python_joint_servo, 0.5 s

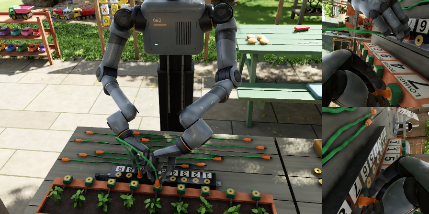R joints 8 26 -31 96 47 -35 -80, 589 -107 57, 69 1 -73, 4 100 5, 13, tips 16 31 123, 25 61 125, 6 61 124, -13 41 63. L joints 41 13 -29 65 69 -54 -100, 692 -18 134, 59 -23 -77, 30 95 -5, 11, tips 17 -34 123, 25 -61 125, 6 -62 124, -13 -41 62. Torso joints 754. Base. Camera 1343 85 879, -82 -10 -56, -10 99 -4
right.servo_j([0.140, 0.461, -0.534, 1.679, 0.828, -0.612, -1.399])
right.gripper.move(0.013)
right.move_thumb(0.016, 0.031, 0.123)
right.move_index(0.025, 0.061, 0.125)
right.move_middle(0.006, 0.061, 0.124)
right.move_ring(-0.013, 0.041, 0.063)
left.servo_j([0.720, 0.224, -0.498, 1.141, 1.196, -0.948, -1.752])
left.gripper.move(0.011)
left.move_thumb(0.017, -0.034, 0.123)
left.move_index(0.025, -0.061, 0.125)
left.move_middle(0.006, -0.062, 0.124)
left.move_ring(-0.013, -0.041, 0.062)
torso.move(0.754)
base.move(0.000, 0.000, 0.000)

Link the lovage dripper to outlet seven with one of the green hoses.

right.servo_j([0.142, 0.459, -0.536, 1.676, 0.828, -0.611, -1.400])
right.gripper.move(0.027)
right.move_thumb(0.017, 0.025, 0.124)
right.move_index(0.026, 0.069, 0.125)
right.move_middle(0.006, 0.068, 0.125)
right.move_ring(-0.013, 0.040, 0.068)
left.servo_j([0.720, 0.222, -0.499, 1.139, 1.195, -0.947, -1.752])
left.gripper.move(0.027)
left.move_thumb(0.017, -0.025, 0.124)
left.move_index(0.026, -0.068, 0.125)
left.move_middle(0.006, -0.069, 0.124)
left.move_ring(-0.013, -0.040, 0.070)
